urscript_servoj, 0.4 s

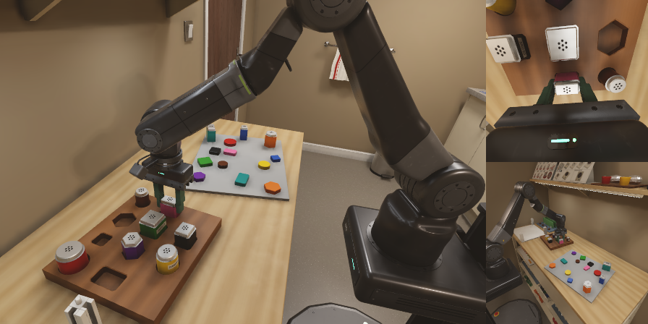R joints -11 51 73 0 55 -71, 635 47 55, 0 0 -100, 99 -15 0, 45. Torso joints 499. Camera 384 537 497, 13 -86 -50, -98 -20 8
servoj([-0.1929, 0.8971, 1.2815, 0.0032, 0.9630, -1.2311])
rq_move(151)
set_torso([0.499])

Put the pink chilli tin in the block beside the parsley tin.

servoj([-0.1931, 0.8979, 1.2827, 0.0012, 0.9614, -1.2303])
rq_move(125)
